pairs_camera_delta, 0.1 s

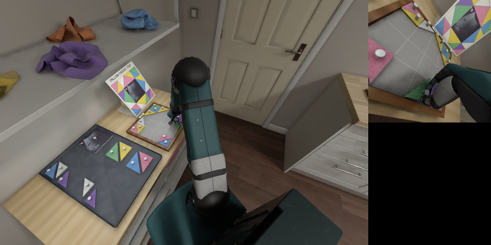R -45 -1 959, 36 59 72, -66 -39 64, 8, tips 15 30 124, 15 62 125, 7 43 71. Base. Camera 769, 0 -65 -76

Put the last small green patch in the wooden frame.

position x=+3 y=-1 z=+1 rotation rx=+0.0 ry=+0.3 rz=+0.4 grip=+1 thumb thumb_x=+0 thumb_y=-1 thumb_z=+0 index index_x=-1 index_y=+1 index_z=+0 middle middle_x=+0 middle_y=+0 middle_z=+0 | base forward=+0 left=+0 turn_left=+0.0
